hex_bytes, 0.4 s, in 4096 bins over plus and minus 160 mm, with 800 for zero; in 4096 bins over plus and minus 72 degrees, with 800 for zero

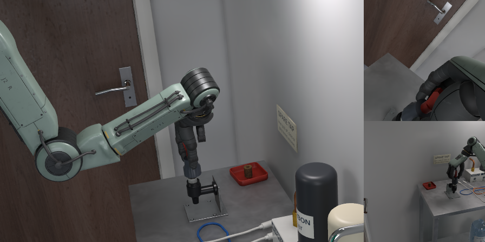R -59 659 1314, -1 100 0, -21 -1 98, 27, tips 20 33 149, 31 79 150, 8 79 150, -14 51 67. Camera 821, -5 39 92, 99 12 0

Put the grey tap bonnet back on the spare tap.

7FB7FB8298097FD7D5E5F800800800800800800800800800800800800
